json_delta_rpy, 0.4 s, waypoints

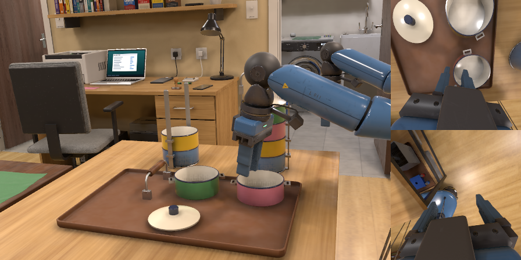R 399 -332 69, 0 0 -100, 0 -100 0, 94. L 419 269 99, 18 -1 -98, -5 -100 0, 30. Base. Camera 28 1068 436, 53 -81 -27, -84 -54 -5

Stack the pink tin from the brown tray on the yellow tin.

{"right": {"position": {"x": 0.4, "y": 0.0, "z": -0.2}}, "left": {"position": {"x": -1.5, "y": 1.2, "z": -45.4}, "rotation": {"roll": 0.1, "pitch": 0.1, "yaw": 0.1}}, "base": {"forward": 0.3, "left": -0.1, "turn_left": 0.0}}
